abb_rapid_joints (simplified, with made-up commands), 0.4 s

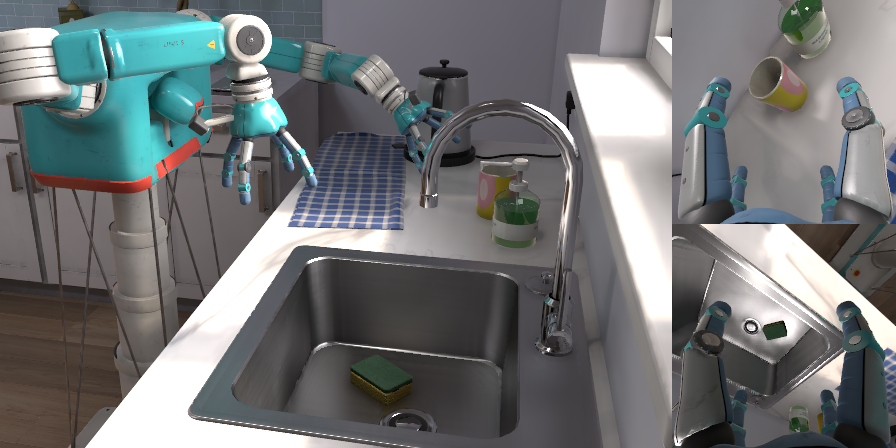R joints 86 90 -72 109 102 -86 -42, 438 -398 1116, 14 0 -99, 17 98 3, 126, tips 0 -72 123, 73 0 123, 0 73 123, -73 0 123. L joints 69 35 -59 85 -143 60 -37, 664 98 1034, 75 -21 -62, -27 -96 0, 126, tips 0 73 123, 73 0 123, 0 -73 123, -72 0 123. Torso joints 487. Camera 780 -1455 1506, -20 90 -39, 98 22 0
T_ROB_R: MoveAbsJ [85.8,89.9,-72.0,108.6,101.8,-86.1,-41.9], v10, fine, tool0;
T_ROB_R: g_MoveTo 126.1;
T_ROB_R: Set_thumb [0.0,-72.4,122.8];
T_ROB_R: Set_index [72.5,0.0,123.1];
T_ROB_R: Set_middle [0.0,72.7,123.1];
T_ROB_R: Set_ring [-72.5,0.0,122.8];
T_ROB_L: MoveAbsJ [69.5,35.1,-59.1,84.9,-143.3,60.2,-37.5], v10, fine, tool0;
T_ROB_L: g_MoveTo 126.1;
T_ROB_L: Set_thumb [0.0,72.6,123.1];
T_ROB_L: Set_index [72.8,0.0,123.3];
T_ROB_L: Set_middle [0.0,-72.9,123.1];
T_ROB_L: Set_ring [-72.5,0.0,123.3];
Set_torso [486.9];

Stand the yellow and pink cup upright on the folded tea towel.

T_ROB_R: MoveAbsJ [85.8,89.9,-72.0,108.6,101.9,-86.1,-41.9], v10, fine, tool0;
T_ROB_R: Set_thumb [0.0,-73.2,123.0];
T_ROB_R: Set_index [72.8,0.0,123.0];
T_ROB_R: Set_middle [0.0,72.6,123.2];
T_ROB_R: Set_ring [-72.4,0.0,123.2];
T_ROB_L: MoveAbsJ [70.0,32.8,-59.5,79.8,-145.2,55.9,-38.7], v60, fine, tool0;
T_ROB_L: Set_thumb [0.0,72.4,123.2];
T_ROB_L: Set_index [72.6,0.0,123.4];
T_ROB_L: Set_middle [0.0,-72.8,123.1];
T_ROB_L: Set_ring [-73.0,0.0,123.4];
